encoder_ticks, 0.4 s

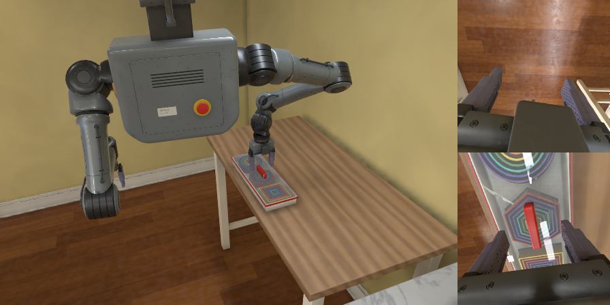R joints 43 71 -86 124 -62 -34 -55, 254 -316 947, 0 0 -100, 16 -99 0, 80. L joints -33 2 6 132 27 -101 -30, 231 317 971, 0 0 -100, 0 -100 0, 94. Torso joints 608. Base. Camera -957 14 1753, 85 -13 -51, -18 -98 -5
2537,2852,1074,3459,1344,1662,1423,80,1671,2069,2114,3553,2353,904,1704,94,608,0,0,2048

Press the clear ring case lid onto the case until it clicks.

2606,2892,1128,3570,1203,1724,1543,94,1671,2069,2114,3553,2353,904,1704,94,608,0,0,2048
